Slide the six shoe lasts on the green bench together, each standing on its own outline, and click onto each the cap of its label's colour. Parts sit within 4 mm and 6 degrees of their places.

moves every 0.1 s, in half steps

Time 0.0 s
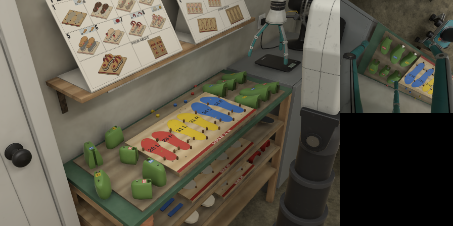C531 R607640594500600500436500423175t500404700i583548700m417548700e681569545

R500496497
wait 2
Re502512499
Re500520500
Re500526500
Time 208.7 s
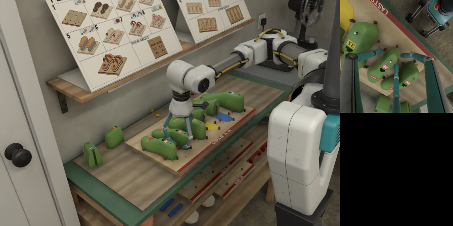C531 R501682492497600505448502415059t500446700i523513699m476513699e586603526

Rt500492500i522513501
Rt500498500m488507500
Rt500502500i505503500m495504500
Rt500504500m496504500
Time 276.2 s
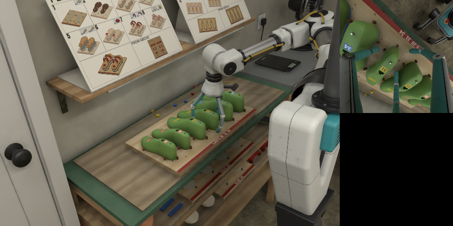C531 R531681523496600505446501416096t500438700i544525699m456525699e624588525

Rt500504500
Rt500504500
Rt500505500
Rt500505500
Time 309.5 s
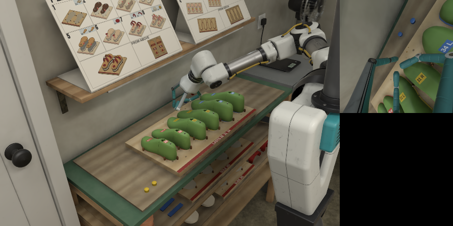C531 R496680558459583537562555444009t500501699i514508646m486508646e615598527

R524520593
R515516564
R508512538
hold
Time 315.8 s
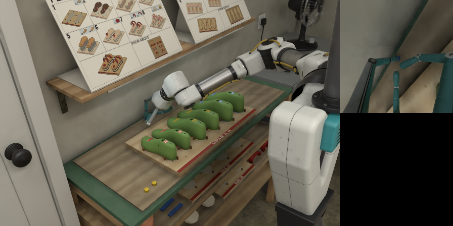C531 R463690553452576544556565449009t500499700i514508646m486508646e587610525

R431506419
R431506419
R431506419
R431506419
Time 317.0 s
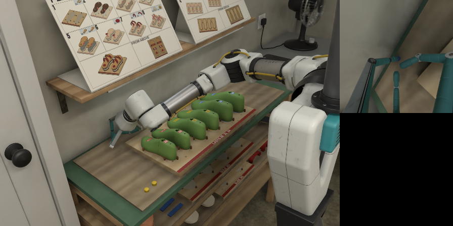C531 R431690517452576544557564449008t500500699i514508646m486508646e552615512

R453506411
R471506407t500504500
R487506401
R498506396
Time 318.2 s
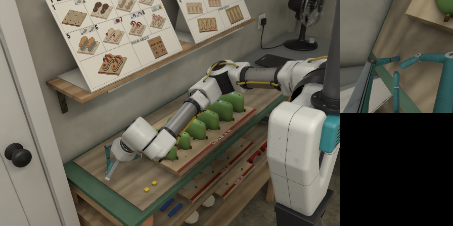C531 R437690474452576543556565449009t500501699i514508646m486508646e540620501

R575506431
R575506431e507512502
R577506430
R577506430t500504499
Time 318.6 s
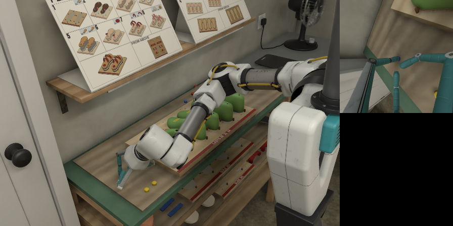C531 R448690464452576543556565449009t500501699i514508646m486508646e541622502

R577506430
R570506435t500504500
R563506441
R550506454t500504499
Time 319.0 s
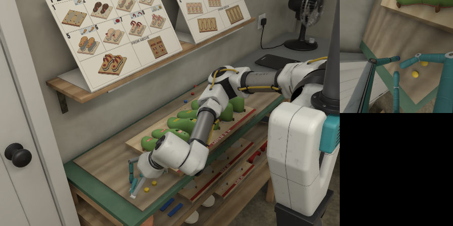C531 R459690454452576543556565449009t500500700i514508646m486508646e541625500

R535506467
R521506482
R511506488
hold
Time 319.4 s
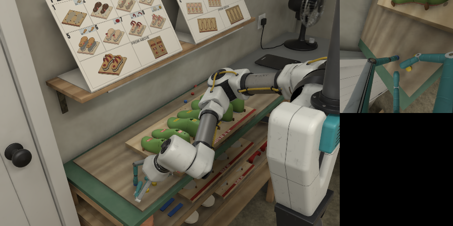C531 R462690451452576543556565449010t500498701i514508646m486508646e541627499

hold
Rt500508497
hold
R503504497t500509497
hold
R503498497
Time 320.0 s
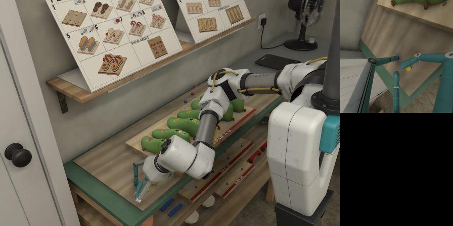C531 R462690451452576543556565449009t500499700i514508646m486508646e540627499

R503494497t500509497
R504484505
R509470516t500506497
R514452538
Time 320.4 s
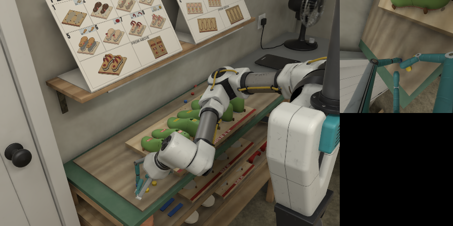C531 R463687453452577543557564448013t500507697i514508646m486508646e541626500

R525438563499500498500t500496501
R531428586t500493503
R538422604499500498500
R542424614499500498500
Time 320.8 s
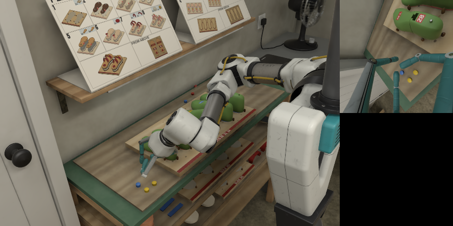C531 R468676467453577542557563448009t500501700i514508646m486508646e550619510

R544428620497500497500t500499500
R545440624
R548458627499500496500
R549480629
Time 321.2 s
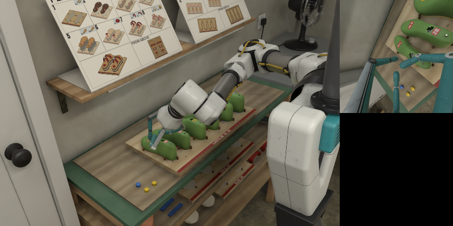C531 R475668487454579541558562447009t500500699i514508646m486508646e569610521

R550500633497500497500
R550514636497500497500
R551520640
R553522639497500497500e627484510
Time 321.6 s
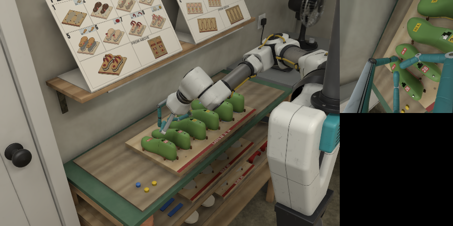C531 R483670509455580540560560446009t500500699i514508646m486508646e590607526

R553522639e619482504
R551522637497500497500
R551524637
R551524637497500497500
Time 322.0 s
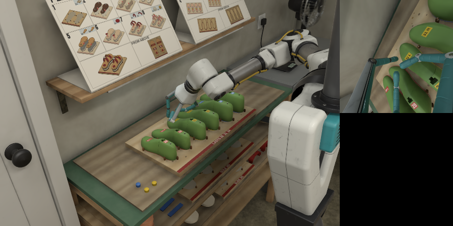C531 R491674532457581539561558446009t500500699i514508646m486508646e608604527

R553522639
R553520639499500498500
R553520639499500498500
R551520640
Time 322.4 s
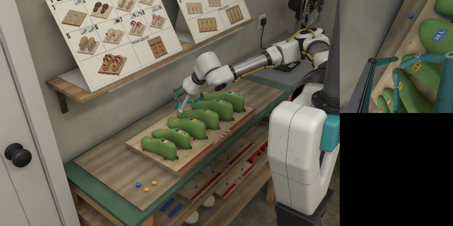C531 R498678552458582538561557445009t500500699i514508646m486508646e619603526

R551518640499502498500
R548518630e520490496
R542516617
R531516592502500499500
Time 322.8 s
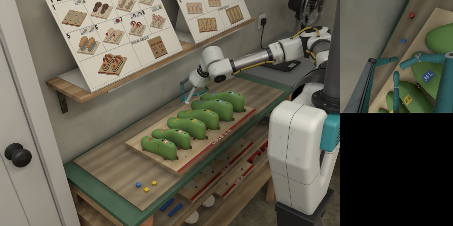C531 R506681573459583537561555444009t500500699i514508646m486508646e623602525

R519512563
R510508536
R505502515500500500500
hold
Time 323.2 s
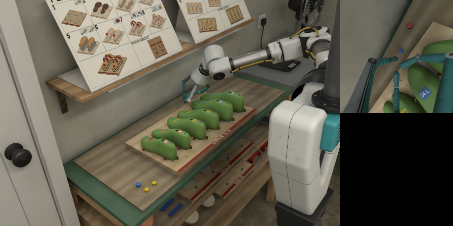C531 R508684582459583537562555444009t500500699i514508646m486508646e622602525

hold
hold
hold
R501502502503502495500
R500508506508504491500
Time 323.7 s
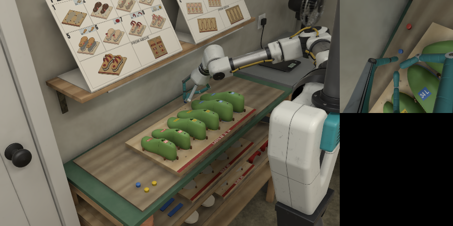C531 R508684583460584538562555444009t500500699i514508646m486508646e622602525

R498518510511506485500
R498524510513506484500
R498526507511504488500
R500524503
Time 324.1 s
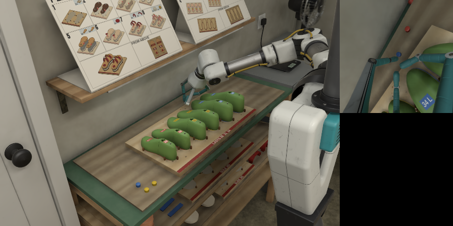C531 R508688585467584544565553446009t500500699i514508646m486508646e617603526

R502520499
R500512497
R500506500
R504504505
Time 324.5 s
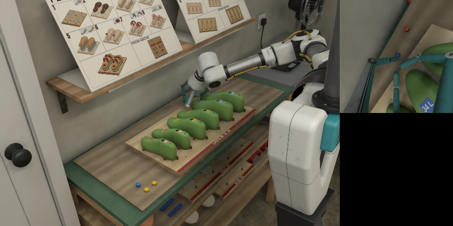C531 R509690585468583545565554446009t500500699i514508646m486508646e617605526

R506504513
R510504521t500499501
R512504524
R514504525
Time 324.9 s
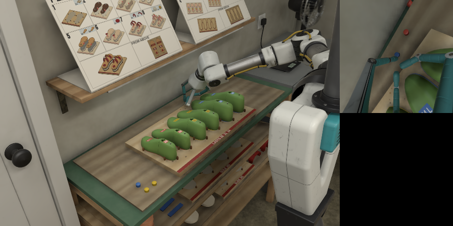C531 R509690588468583545565554446009t500499700i514508646m486508646e617605526

R511504522
R510502518
R509500511t500501500
R510498502t500502500
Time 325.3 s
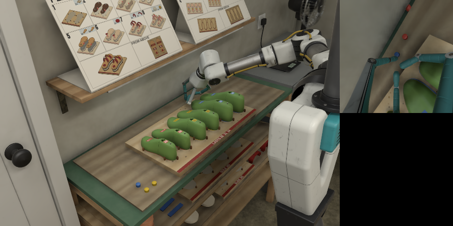C531 R511690591468583545565554446009t500499700i514508646m486508646e617604526

R510490494
R511482488498500501500
R509472482495498507500
R507464481489496512500
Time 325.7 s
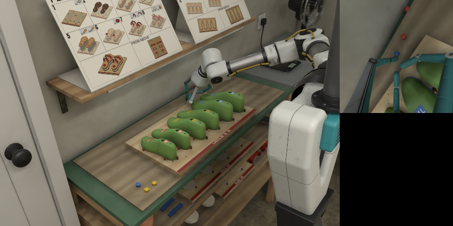C531 R512687590466584543564554446009t500501700i514508646m486508646e619604525

R504466480489494515500
R501472483490496513500t500499500
R500484487492496509500
hold
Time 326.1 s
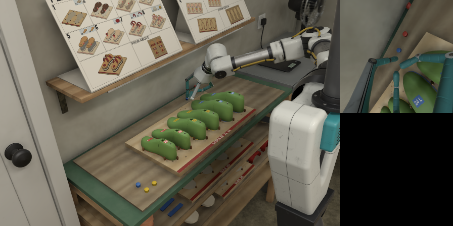C531 R512684587460583538562555444008t500500700i514508646m486508646e624602525

hold
R500496497500500500500
hold
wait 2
R503498503498502501500
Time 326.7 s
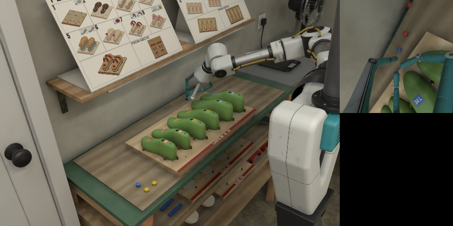C531 R512684587459583537562555444009t500500700i514508646m486508646e624602525

R508502512497506503500
R512506527493514504500
R517510538490520506500
R518512543488520508500
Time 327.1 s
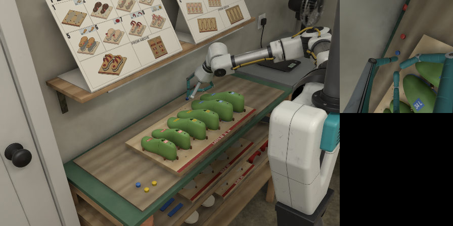C531 R514685591460584537557554439009t500500700i514508646m486508646e624602525

R516516537490518506500
R511520525494512505500
R506522513497508503500e487504503
R503520503
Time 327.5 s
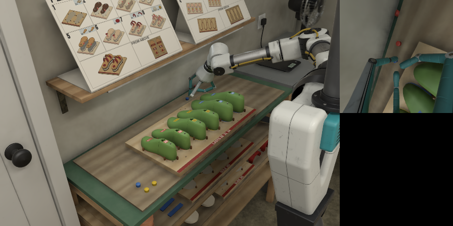C531 R516688596460584536551553432009t500500700i514508646m486508646e622603525

R502514499
R496506495
R492502494
R485498489
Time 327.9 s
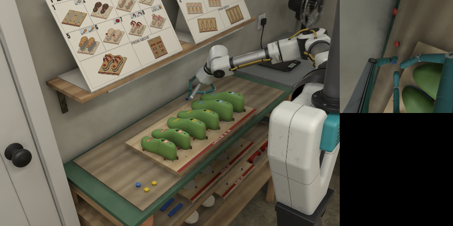C531 R515690596460584536550553431009t500500700i514508646m486508646e621603525

R478496487
R476496484
R474496485
R478498487
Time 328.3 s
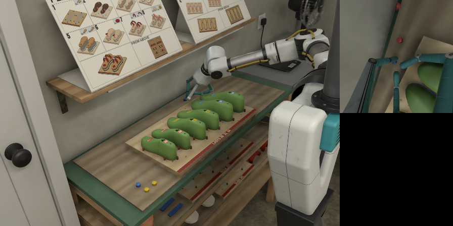C531 R512690594460584536550553431009t500500700i514508646m486508646e619604526

R482496489
R492494491
R498492491
R504486489
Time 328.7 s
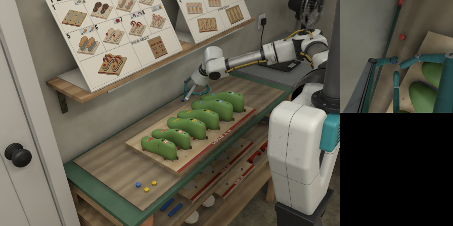C531 R510690593460584536550553431009t500500700i514508646m486508646e618604526

R508480485502498499500
R506476476503494497500
R501474467507488496500
R495474457510482494500
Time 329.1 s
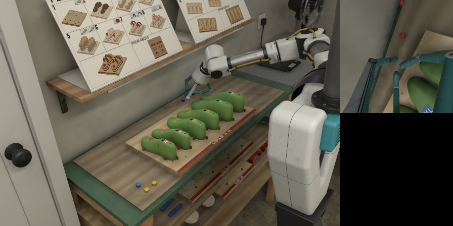C531 R510687590460584536552553433009t500500700i514508646m486508646e620603525

R492476454512480492500
R492478460510482494500
R491484468507486496500
R493490480505490496500
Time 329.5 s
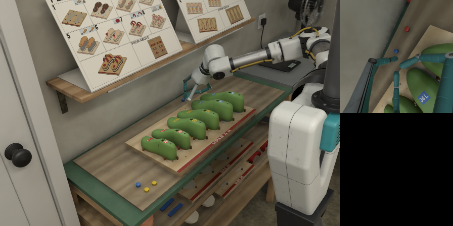C531 R509684584459583537560555442009t500500700i514508646m486508646e623602525

hold
hold
hold
R500496497
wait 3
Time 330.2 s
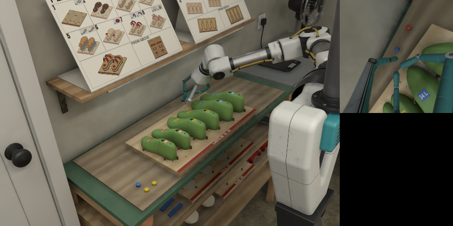C531 R509684583459584537562555444009t500500700i514508646m486508646e622602525

R503498503501500502500
R503502510
R507506523503500503500
R510512533504500505500
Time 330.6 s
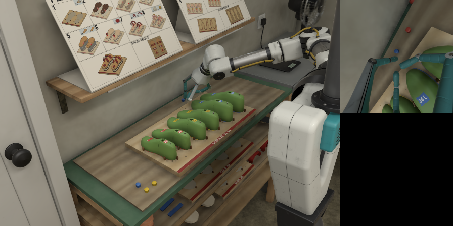C531 R509684586459583538562556445009t500500700i514508646m486508646e623602525

R510516533
R509520529503500503500
R504522517
R502522509
